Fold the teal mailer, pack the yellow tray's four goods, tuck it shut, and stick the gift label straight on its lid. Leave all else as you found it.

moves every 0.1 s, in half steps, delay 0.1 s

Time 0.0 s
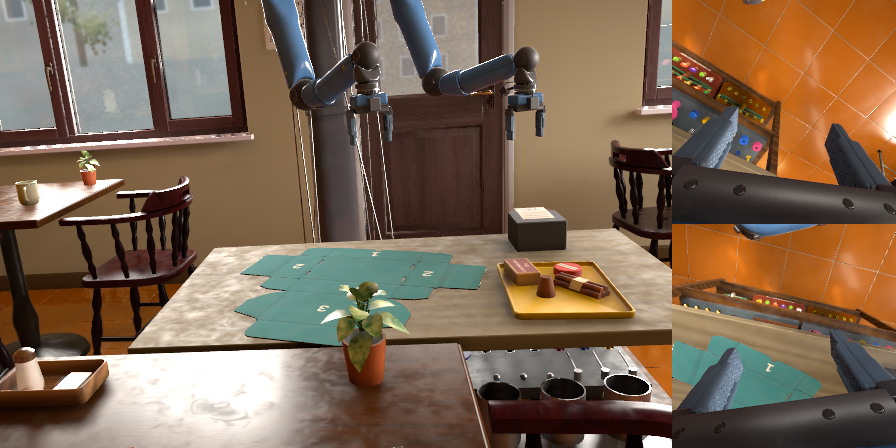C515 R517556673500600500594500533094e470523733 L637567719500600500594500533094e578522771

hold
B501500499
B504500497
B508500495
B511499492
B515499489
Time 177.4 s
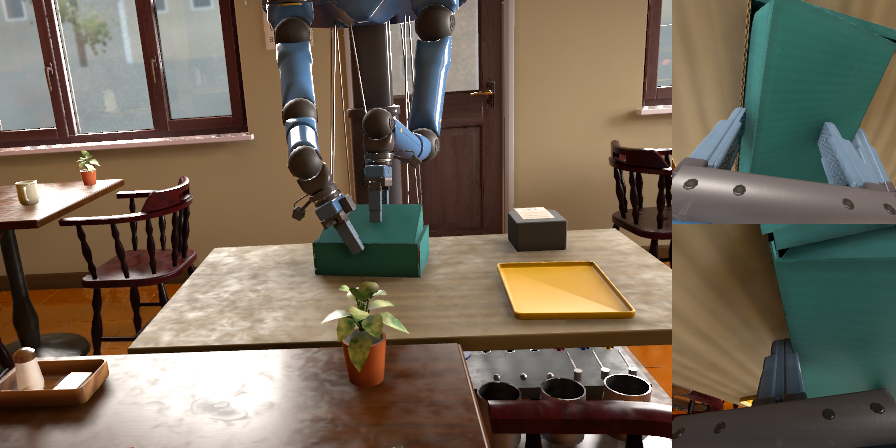C515 R503605579545588488525500597000e470534663 L516596607496599485475484404078e553562684

L504522513528500493500
L503520512520500495500
L503518510
L503518510
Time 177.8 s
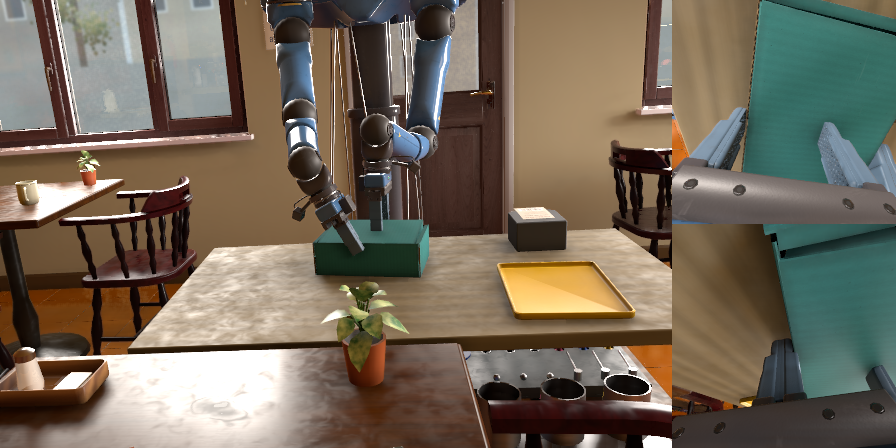C515 R503605578546588488525500597000e470534663 L517600609499600497475497403078e552559680

R498500501 L502512508502500499500
R493488499 L503482505498500501500
R484472499500500500530 L512454506495496503496
R474458501 L541456502493478517500
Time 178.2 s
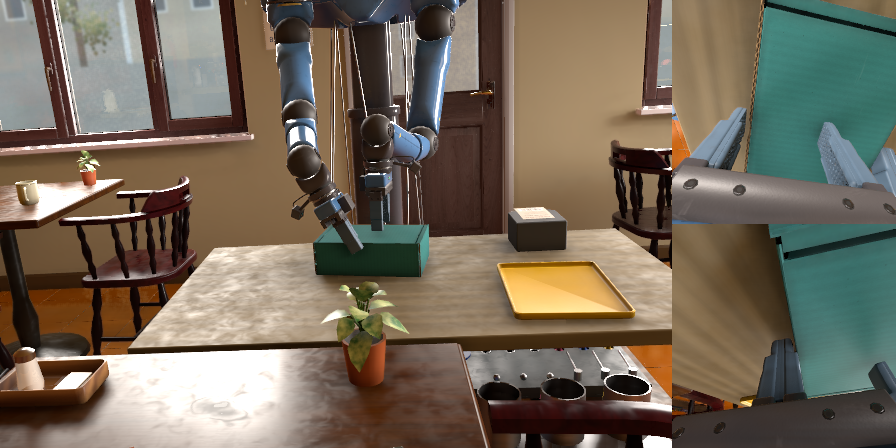C515 R501602578545588488525500597000e469535664 L518596610498600495476495403078e553560682

R468452507501502502500 L575478504494458529500
R475464508506518504500 L596500505495448536496
R485484510512534506500 L600512505498444538500
R487494511512540507500 L597516513507442537496
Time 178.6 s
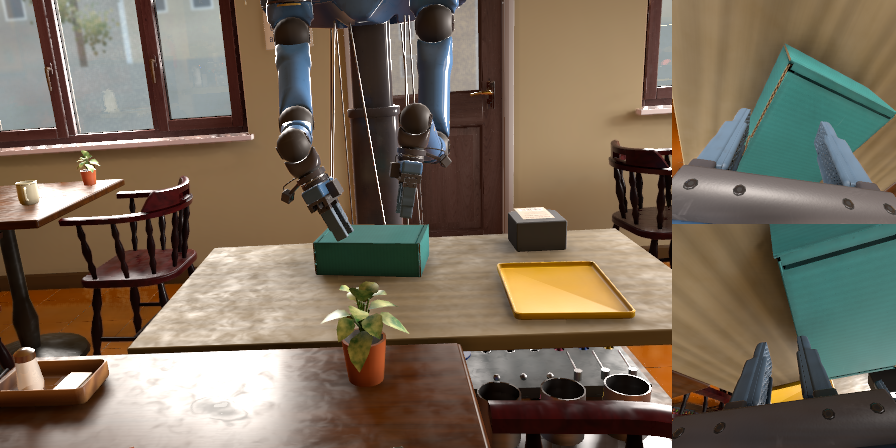C515 R495595580541590486538497592030e467540668 L537594611476596486515490402070e565566692

R487496511512540507500 L592516520516444534500
R487498515512542507500 L585516526522446536496
R485498516512542507500 L580516528522446536500
R486498518512542507500 L576514533522446536496
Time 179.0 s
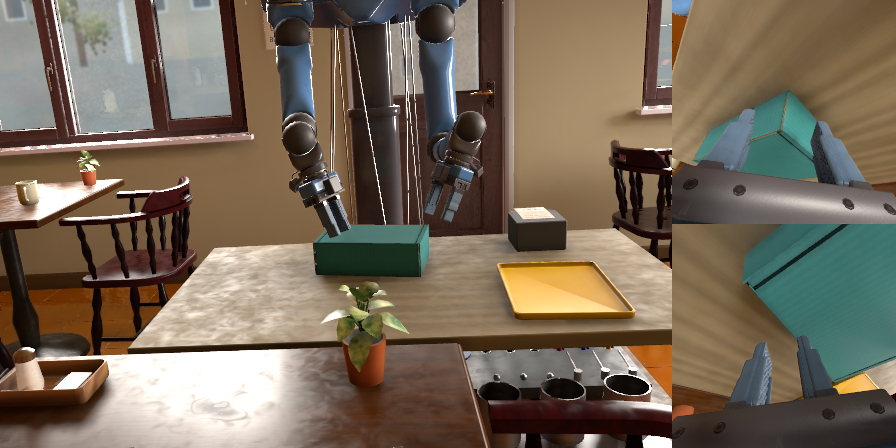C515 R492594583531594483566492575030e468545672 L556598616456588485555513417062e573568701

R486496518512540507500 L572508534523448538500
R486496518514540506500 L568504536522450541496
R486496518512542507500 L564502536522450541500
R486498518512542507500 L561500535520450541496
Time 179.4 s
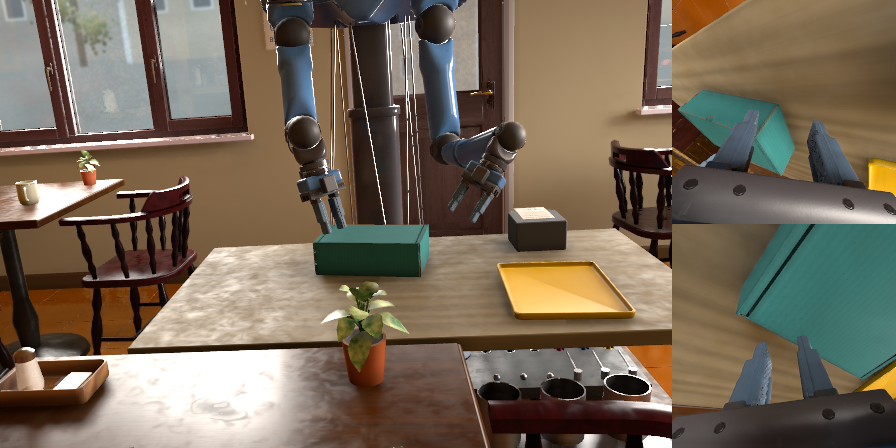C515 R489593587520597484586490549030e470547675 L572599624437574477573545448054e575569709

R487498519514542506500 L559496536517452545500
R487496519513540509500 L558492537515452546496
R487496519513540509500 L556490538514452544500
R487496519512542507500 L556488538509452547496
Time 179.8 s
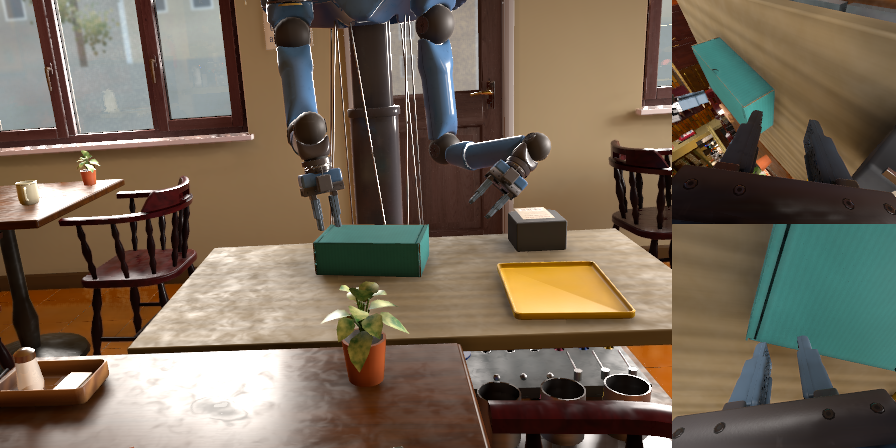C515 R486593591510599489598492519030e471547676 L585597632427554459564574482046e574570715

R487496519512542507500 L555486536505450547500
R485496520512540507500 L555488536502450546496
R486496518512540507500 L558488537499450545500
R490498516512534506500 L557490541495448545496
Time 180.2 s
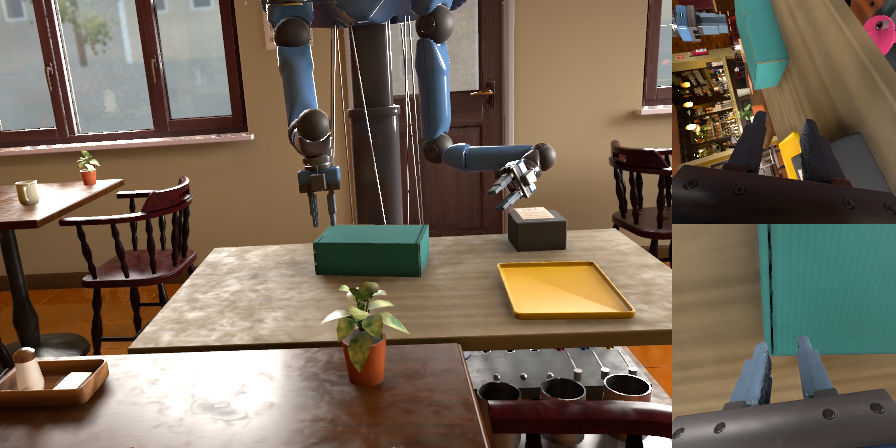C515 R483592595502600496599498486030e472547675 L598594641433528432536593504038e568570720

R493498512509524505500 L557496541492450544500
R495498507504512503500 L560506533491452542496
L561516522490458536500
R500500500500500500500 L553532499494476520496
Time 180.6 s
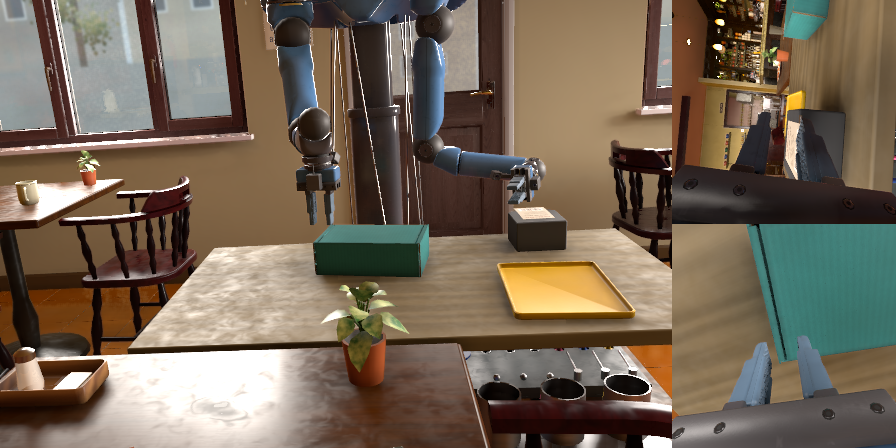C515 R482592597500600500597500475030e472546675 L611595648457505410503600504030e563570720

L541540480
R502500499 L524528482500500500496
hold
hold
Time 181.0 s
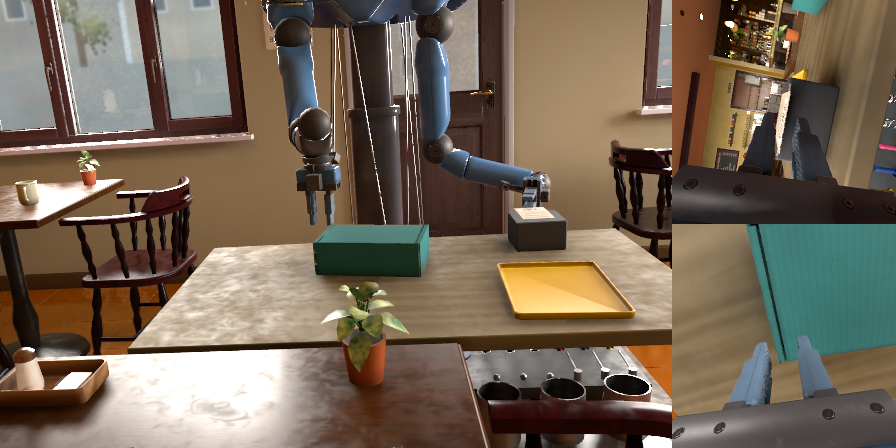C515 R482592597499600500597501475030e472546675 L617601645460503409500600503022e569570719

hold
hold
hold
hold
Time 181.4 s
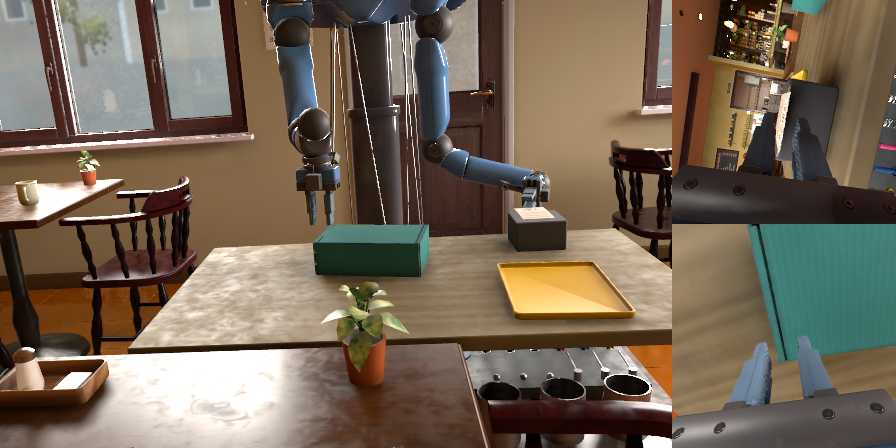C515 R482592597500600500597500475030e472546675 L617601645460503409500600503022e569570719

L500502500
hold
hold
hold
L499500479
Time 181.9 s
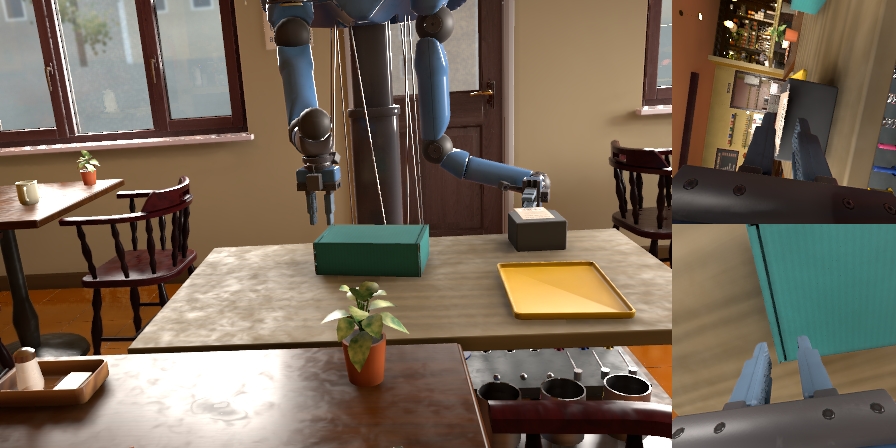C515 R482592597500600500597500475030e472546675 L617601645460503409500600503022e569570719

L496502460
L494502461
L498500472502500499496
L499500485
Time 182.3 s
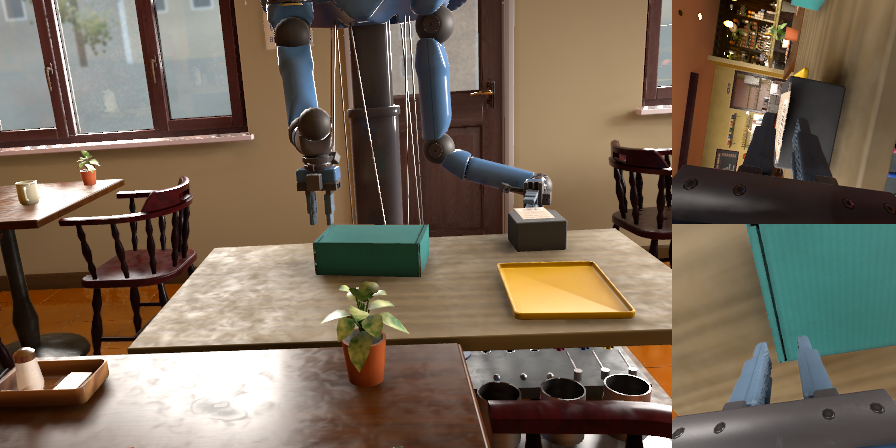C515 R482592597500600500597500475030e472546675 L616602638459503409500600503022e571570718

hold
hold
hold
hold
hold
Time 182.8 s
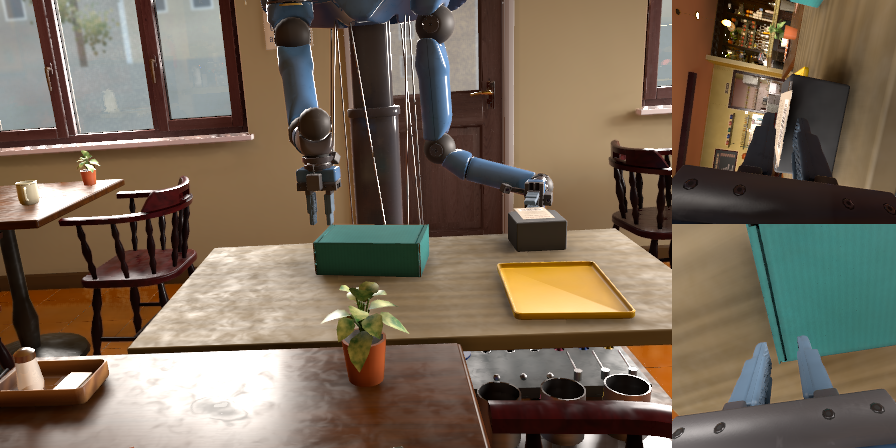C515 R482592597500600500597500475030e472546675 L616602637459504409500600504022e571570718

hold
L500498500500500500496
hold
L500500500500500500496
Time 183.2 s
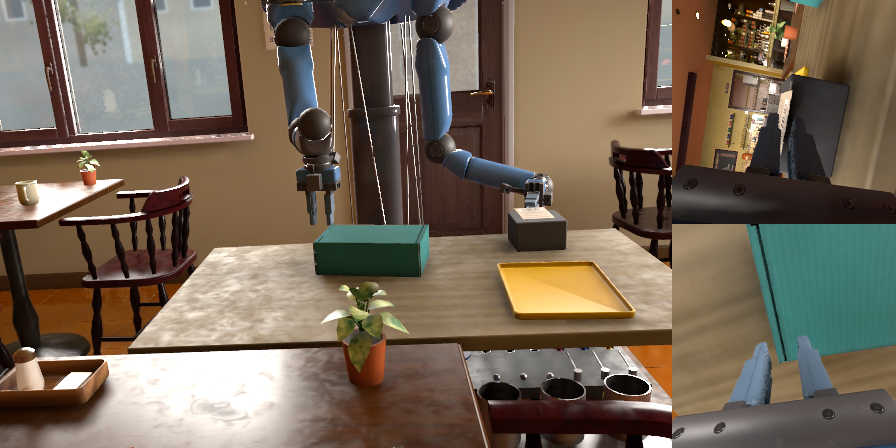C515 R482592597500600500597500475030e472546675 L616602637460504409500600504014e571570718

hold
L500500500500500500497
hold
L501498502500500500497
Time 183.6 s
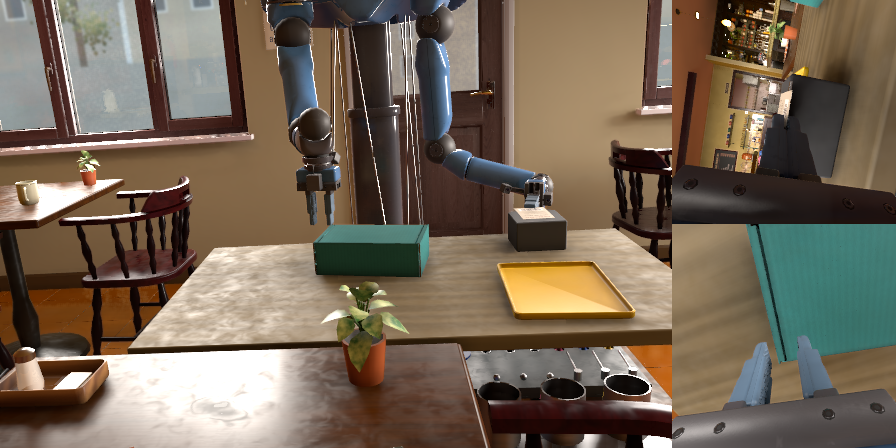C515 R482592597500600500597500475030e472546675 L616602637460504409500600504003e571570718

L500490500509500500500
L499486498520498499500
L500474496528500498500
L500466496534500497500
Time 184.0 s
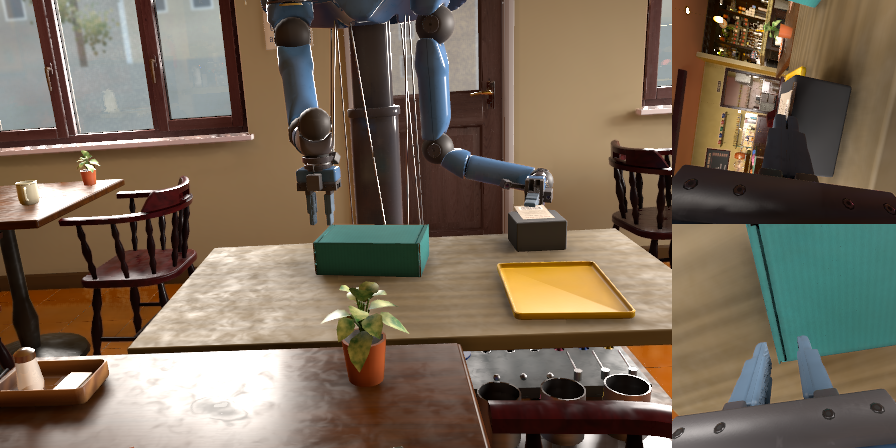C515 R482592597500600500597500475030e472546675 L616599637460513409501599514000e568570719

L499454489534498497500
L497440484532500498500
L491432476529502500500
L480434467524502500500
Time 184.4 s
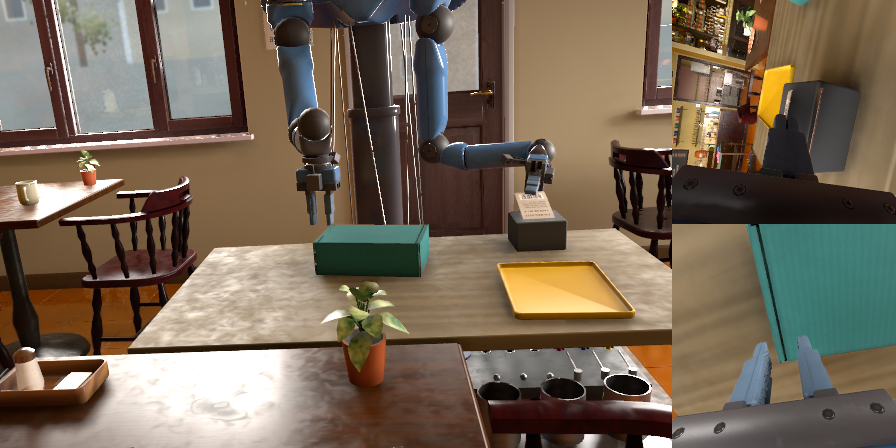C515 R482592597500600500597500475030e472546675 L616588634460537416503592539000e569570719

L451454453513502498500
L420474441502504499500
L406484439498506501500
L404488439496506502500
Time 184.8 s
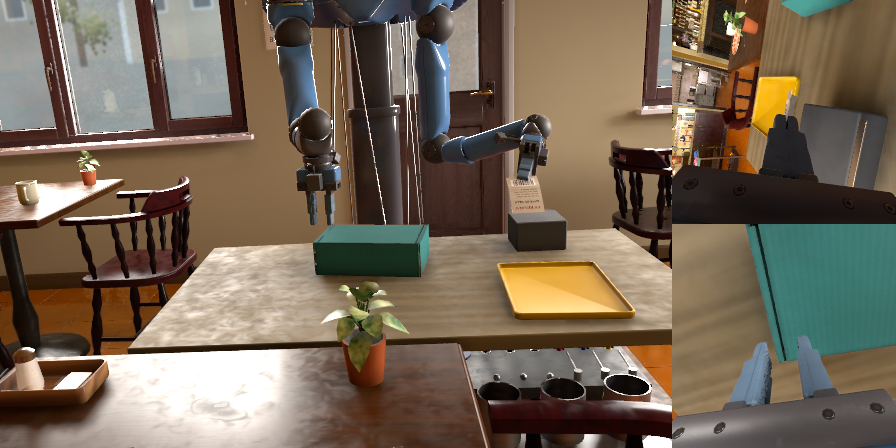C515 R482592597500600500597500475030e472546675 L603579622459544420505588547000e568570721

L402492443496506502500
L400494448496506502500
L395496457496506502500
L391500466496506502500
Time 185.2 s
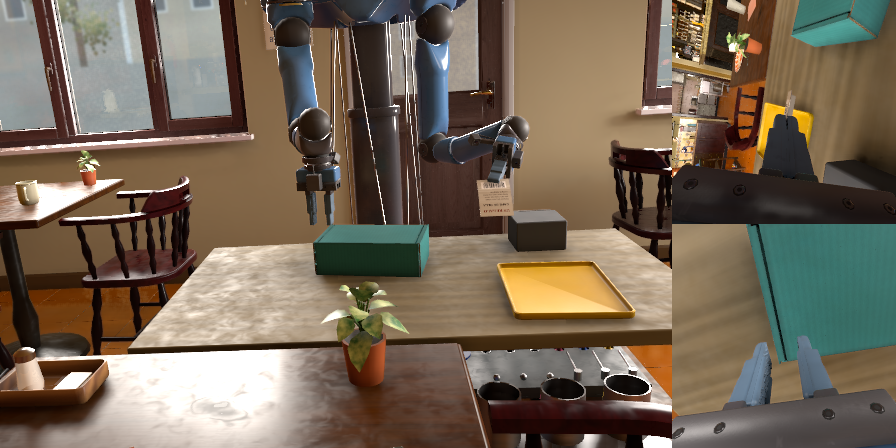C515 R482592597500600500597500475030e472546675 L581577610455542421506589545000e568570724

L387500481498506501500
L386500495498506501500
L388502512496506502500
L390506524496506502500
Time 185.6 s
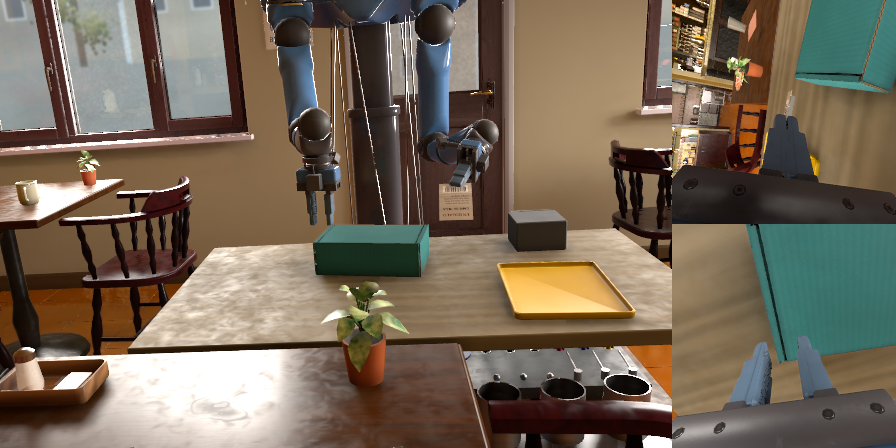C515 R482592597500600500597500475030e472546675 L556577606452541423508590543000e568569729

L389508527498506501500
L388510521498506501500
L387512505498508501500
L391514490498508501500
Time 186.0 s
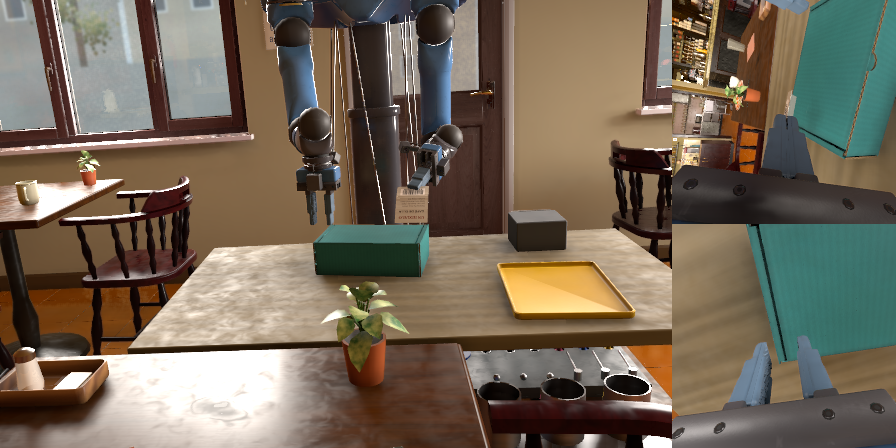C515 R482592597500600500597500475030e472546675 L531578611448539424509591541000e573569732

L411514485
L434512487498504501500
L463508493
L488502499
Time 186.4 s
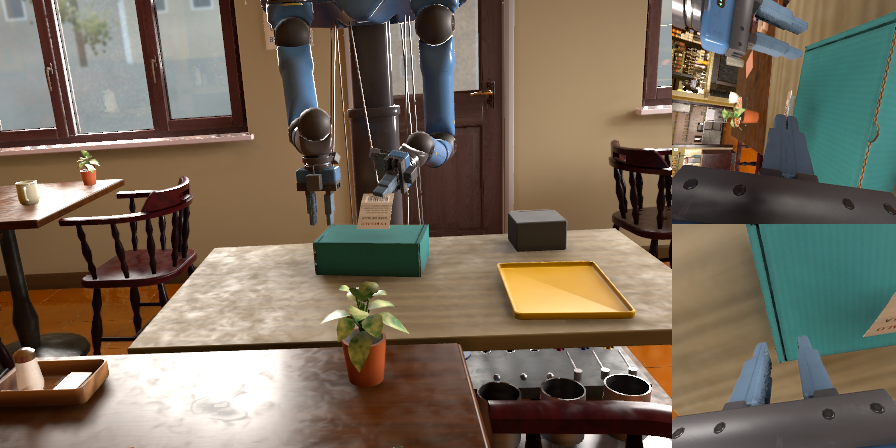C515 R482592597500600500597500475030e472546675 L514580607446538425510591539000e573570726

hold
hold
R519500493 L501512502
R538500486 L502524504
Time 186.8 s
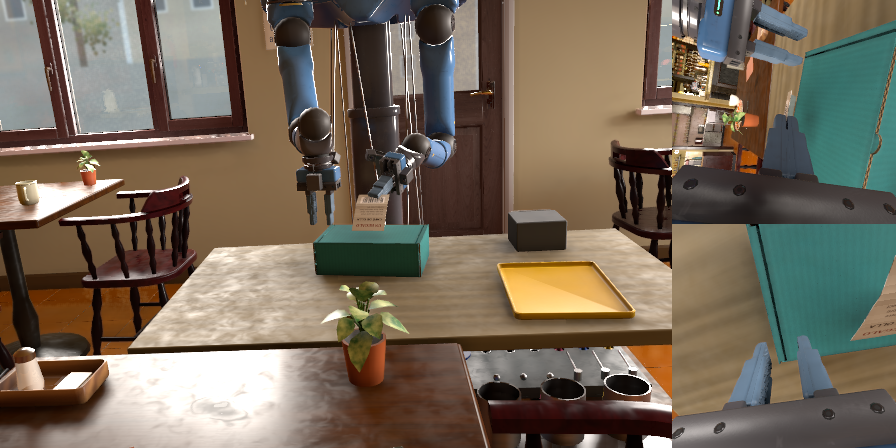C515 R482592597500600500597500475030e473546674 L513581608445538425510591539000e573570726

R557498479 L504534505
R570498475 L505540506502502499500
R571504477 L504542509
R563510483 L503542510
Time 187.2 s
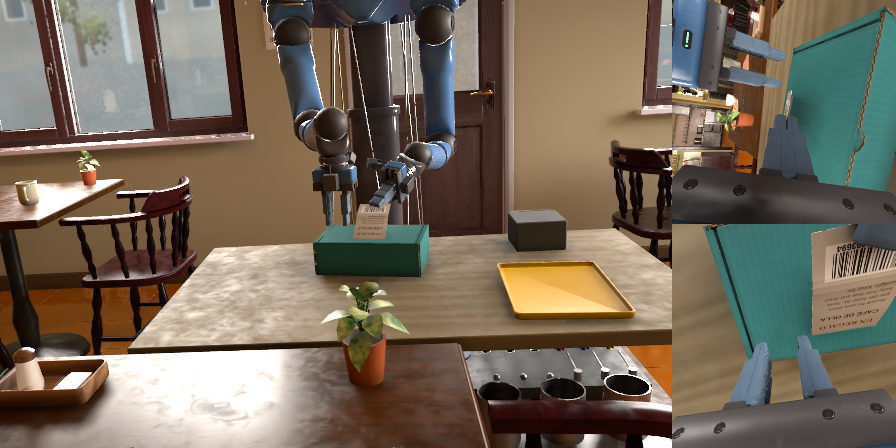C515 R496592592499600500597501475030e480539669 L514589609445539426511591540000e574569728

R548516490 L502536508
R539522497499500498500 L501526506
R531526501 L500518504
R528524502 L499514503
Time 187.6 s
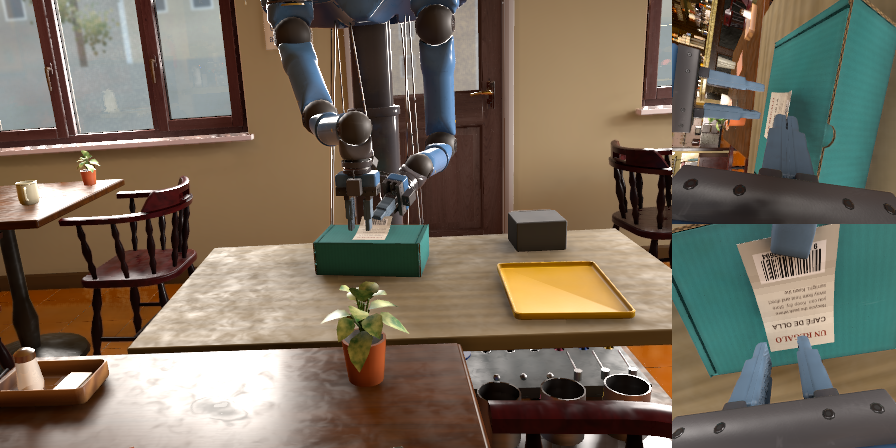C515 R506596590500600500597500475030e484535667 L515596610445539426511591540000e574569729

R516522501
R504520500 L501500502500500500510
R500512500 L501500502500500500508
hold
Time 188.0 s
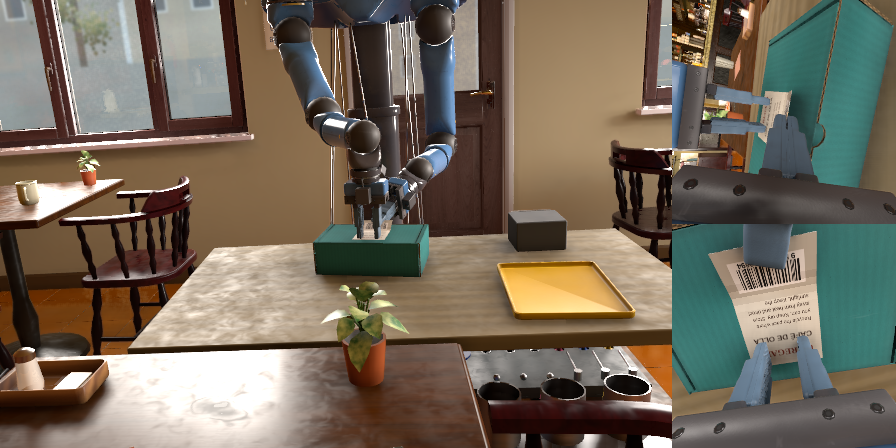C515 R509600590500600500597500475030e485534666 L514598610445539426511591540000e574569729

L500496500
hold
R498508501
hold
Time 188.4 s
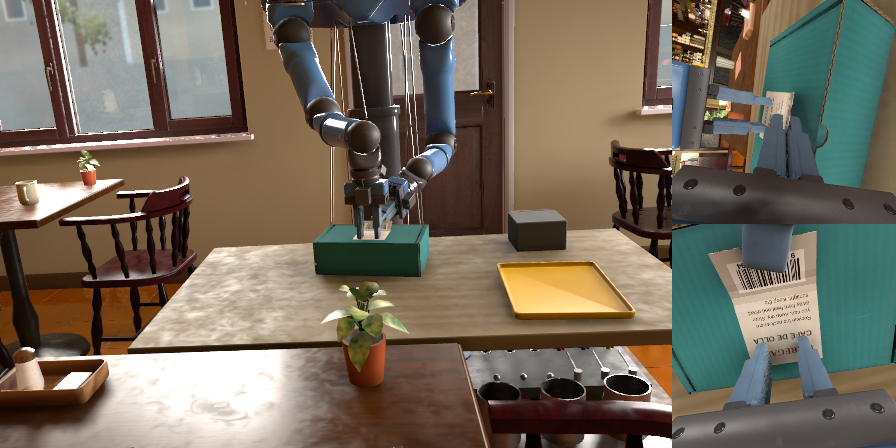C515 R509600590500600500597500475030e485534666 L514597610445539426511591540006e574569729

L505496506
L511492515
L519488522
L527484525500500500540
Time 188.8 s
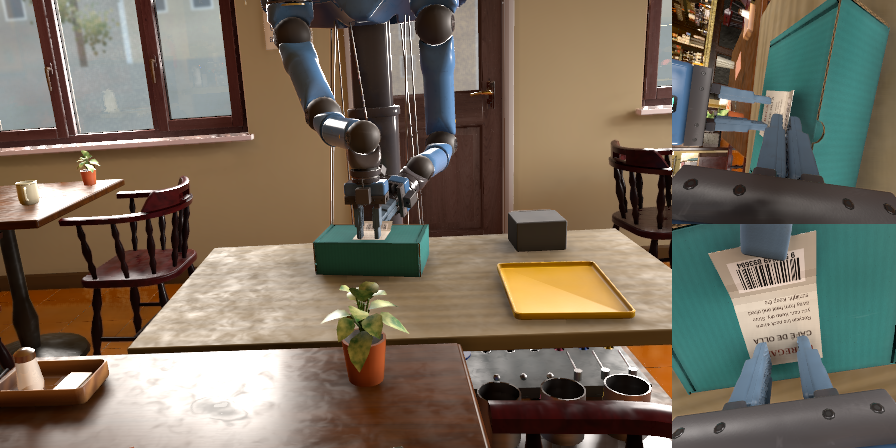C515 R509600590500600500597500475030e485534666 L516596613445539426511591540006e575569733

R501500506 L545482516505500497540
R502492514 L565480502513500496540
R507490534 L578478491520500495540
R513496549 L583478487522498494540
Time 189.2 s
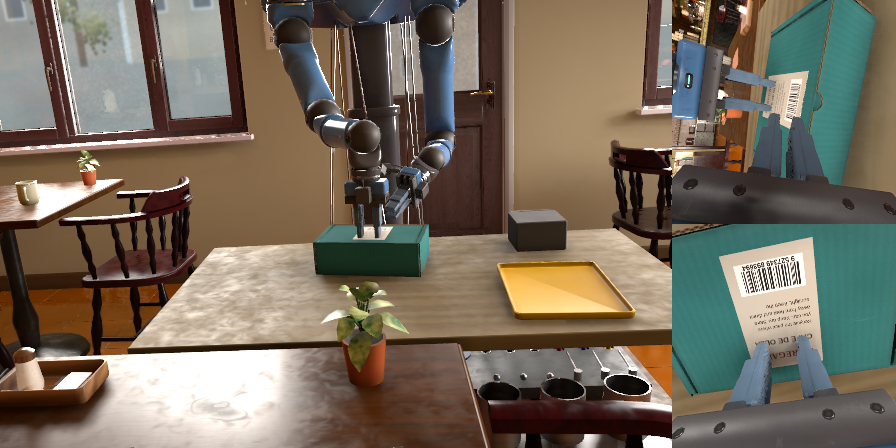C515 R510599592500600500597500475030e485539670 L528592616446545429513588546026e573568736

R510510540 L584478486520498495540
R505516520 L583480487520500495540
R501512506 L570482489518500496540
R501510502 L551488491513498496538
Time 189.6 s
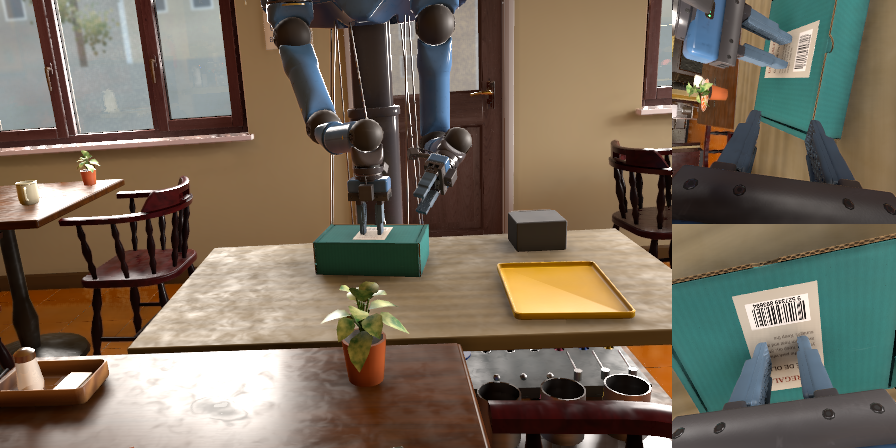C515 R511600599500600499597500475030e485544675 L546587613448557436515580559063e569569727

L528496493507498497500
hold
hold
R502506504
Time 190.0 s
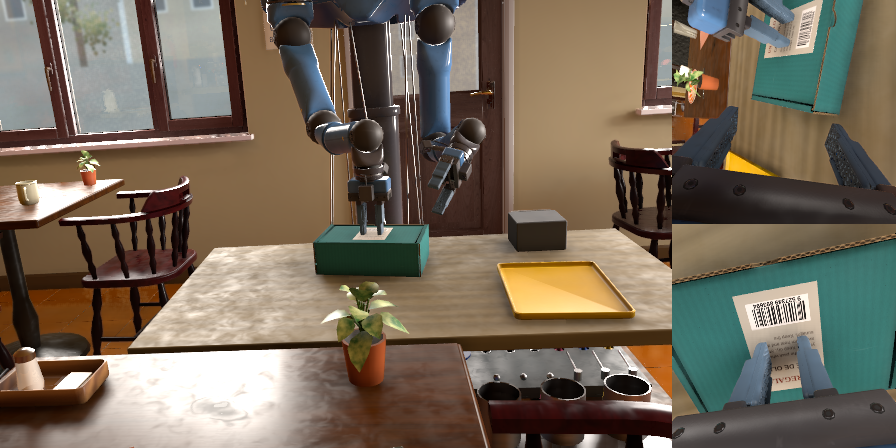C515 R511601599500600499597500475030e485544675 L551586613449561439516577562094e569570725

R502498508
R504490518 L500498500
R510490535
R513498549
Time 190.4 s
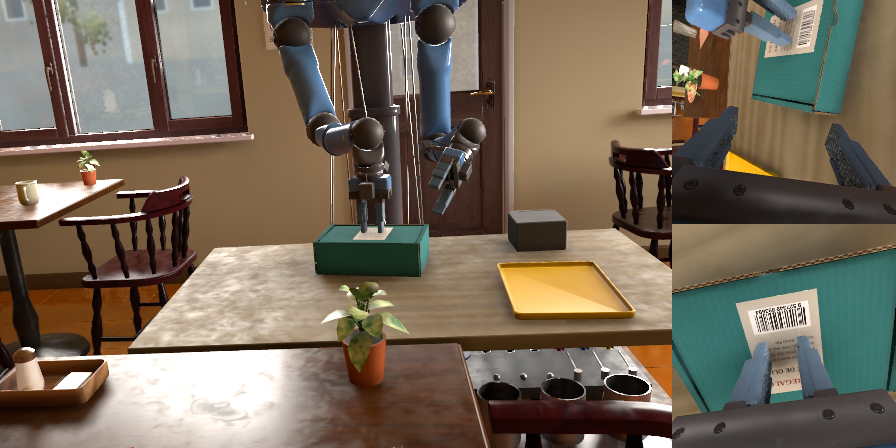C515 R513599603500600500597500475030e485547678 L551586612449561439516576562094e569570725

R509508538
R504516518
R503514505
hold
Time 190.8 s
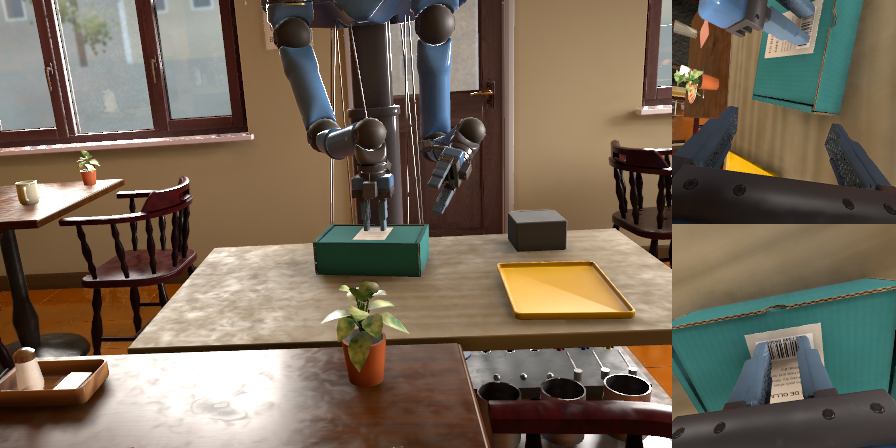C515 R514601609500600499597500475030e485550683 L551586613449561439516577562094e569570725

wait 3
R501504502
R499482503
R489456505500500500540
R456444514495500498540
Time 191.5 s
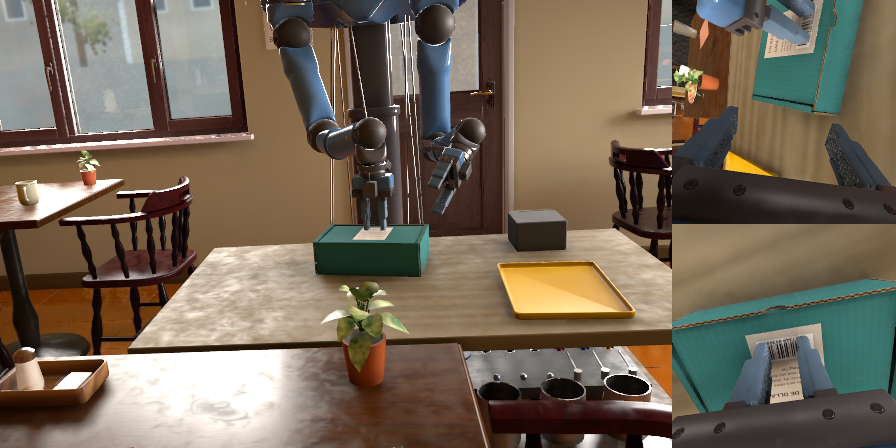C515 R514598609500600500597500475030e484551683 L551586612449561439516576562094e569570725

R422450531488500494540
R404460535478500495540
R398466533471500494540
R397468534474500497540
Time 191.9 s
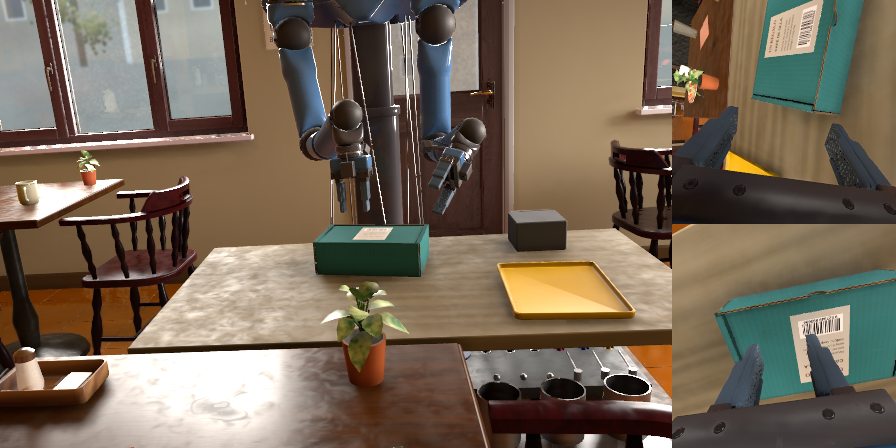C515 R497588615503599487597493476062e474561696 L551586612449561439516577562094e569570725

R401468534479502501500
R418474528481502502500
R439482520484500503500
R465490510
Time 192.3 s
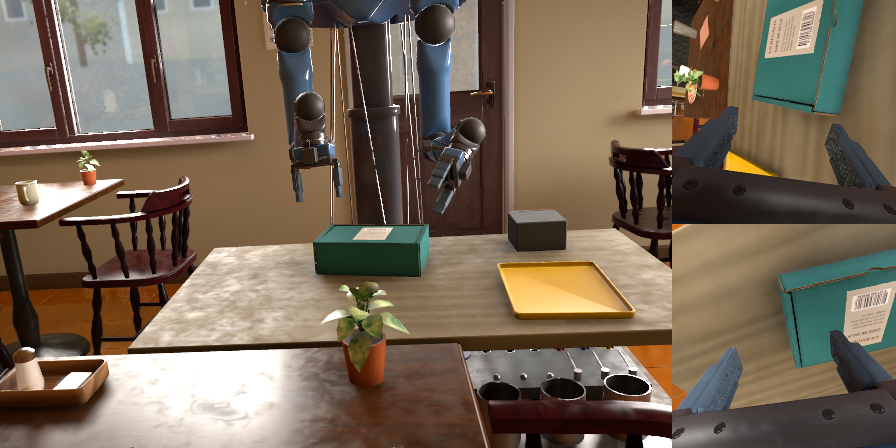C515 R477581622504595470597489477094e467566709 L551586612449561439516577562094e569570725

hold
hold
hold
hold
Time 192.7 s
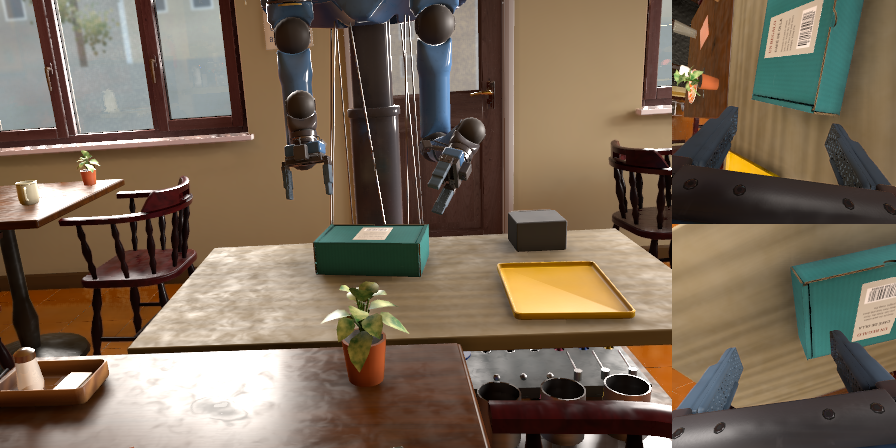C515 R474581622503595469597489477094e466566709 L551586612449561439516577562094e569570725

hold
hold
hold
hold
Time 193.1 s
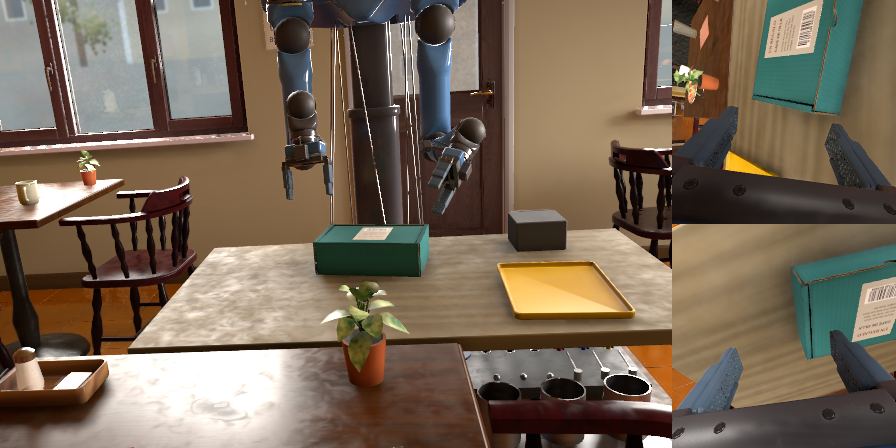C515 R474581622503595469597489477094e466566709 L551586612449561439516577562094e569570725

hold
hold
hold
hold
